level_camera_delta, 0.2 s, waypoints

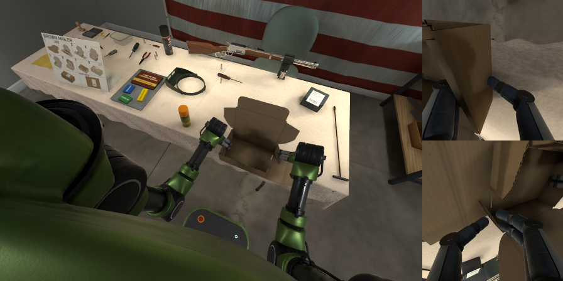R 340 712 315, -21 86 47, -89 -36 28, 14, tips 0 -15 144, 12 14 147, -12 18 146. L 72 799 428, 47 88 1, -76 40 51, 3, tips 0 -2 142, 12 -23 145, -12 -21 146. Base. Head 24 60. Camera 1563, 0 87 50, 100 0 0

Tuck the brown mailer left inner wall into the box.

R590470486503494502547t500476501i500523500m500521500 L508501519500500500498t500487493i500509498m500516495 B500500500 E499500
